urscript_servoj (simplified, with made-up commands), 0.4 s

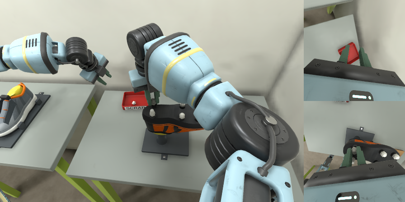R joints 91 -2 -76 71 73 -98 -161, 487 64 219, 1 0 -100, 78 -63 1, 15. L joints 82 59 -80 101 -124 69 136, 544 361 153, 41 9 -91, 91 -3 41, 30. Torso joints 492. Base. Camera 168 -192 638, 54 44 -72, 56 -82 -9
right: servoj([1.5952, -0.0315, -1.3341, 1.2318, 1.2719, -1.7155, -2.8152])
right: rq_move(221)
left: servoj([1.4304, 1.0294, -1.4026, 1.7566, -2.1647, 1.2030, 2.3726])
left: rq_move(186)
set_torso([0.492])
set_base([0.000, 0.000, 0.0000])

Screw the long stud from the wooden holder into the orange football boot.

right: servoj([1.5914, -0.0395, -1.3382, 1.2239, 1.2677, -1.7128, -2.8140])
right: rq_move(239)
left: servoj([1.4308, 1.0292, -1.4022, 1.7546, -2.1637, 1.2020, 2.3709])
set_base([0.000, 0.000, -0.0001])
